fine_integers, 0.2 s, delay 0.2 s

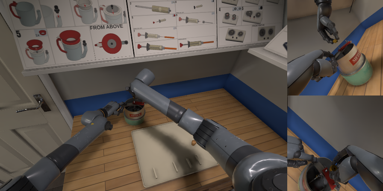R 740 -182 206, 1 1 -100, 100 5 1, 16, tips 17 30 123, 25 63 124, 6 62 125, -14 42 56. L 722 -71 118, 32 -34 -88, -61 64 -47, 0, tips 35 -77 94, 30 -111 120, 6 -40 65, -13 -37 60. Base. Camera 146 -27 743, 71 -25 -66, -33 -94 0
73972,-18247,20551,21611,22767,233,1623,1733,2992,12339,2500,6329,12397,560,6201,12454,-1352,4238,5624,72190,-7081,11793,-10793,26797,-6640,0,3500,-7708,9412,2968,-11148,11988,560,-4044,6455,-1299,-3726,5954,0,0,0

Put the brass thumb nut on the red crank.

74340,-18133,19987,21500,22863,216,138,1833,4426,11929,2499,5776,12233,560,5312,12069,-1331,4170,5691,72168,-6940,10828,-10863,26978,-6191,0,3534,-7735,9450,2864,-9702,12491,560,-4020,6459,-1278,-3749,5976,-1,-3,-2
